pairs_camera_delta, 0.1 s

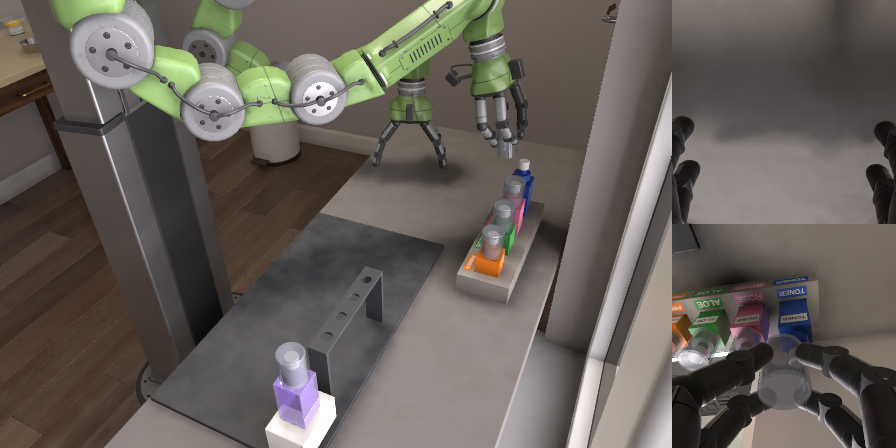R 312 -160 1031, 32 87 38, 58 -50 64, 15, tips 19 -15 145, 18 16 146, -18 14 145, -18 -14 144. L 166 -147 1278, 3 89 45, 98 5 -18, 126, tips 18 74 147, 18 -74 147, -18 -74 147, -18 74 147. Base. Camera 1453, -6 -80 -59

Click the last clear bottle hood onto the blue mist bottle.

R: position x=+27 y=+3 z=-2 rotation rx=+0.0 ry=+0.2 rz=-1.1 grip=-15 thumb thumb_x=-1 thumb_y=+19 thumb_z=-9 index index_x=+1 index_y=-30 index_z=-16 middle middle_x=+1 middle_y=-26 middle_z=-13 ring ring_x=+1 ring_y=+24 ring_z=-12 | L: position x=+0 y=+0 z=+0 rotation rx=+0.0 ry=+0.0 rz=+0.0 | base forward=+0 left=+0 turn_left=+0.0
